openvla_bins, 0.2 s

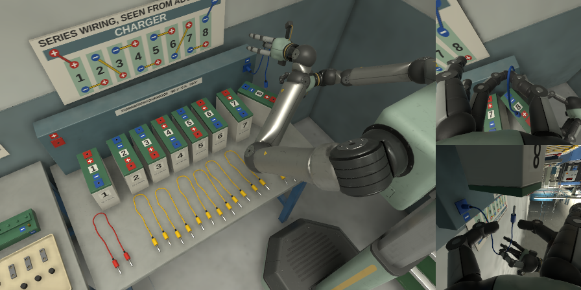R 279 -256 1372, -96 21 -17, 27 80 -54, 30, tips 0 -25 129, 23 103 129, 0 23 131, -23 103 129. L 195 -386 1207, -35 -44 83, 92 -2 39, 0, tips 0 6 145, 23 -77 145, 0 -5 148, -23 -77 145. Base. Camera 1918, 2 -57 -82

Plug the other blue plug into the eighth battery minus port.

128 128 128 128 128 128 60 128 128 128 128 128 128 128 128 128 128 128 128 128 128 128 128 128 128 0 128 128 128 128 128 128 128 128 128 128 128 128 128 128 128
